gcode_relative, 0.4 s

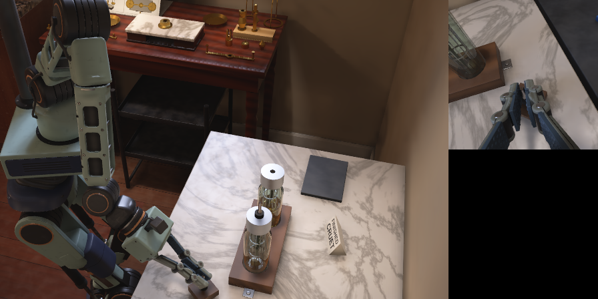R 358 -442 915, 69 -32 -65, -42 -91 0, 8. Base. Camera 338 -1117 1869, 8 75 -66, 100 -10 1

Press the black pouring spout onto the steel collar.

G91 G1 X12.7 Y13.2 Z59.5 A0.0 B-0.1 C0.9 S0.0
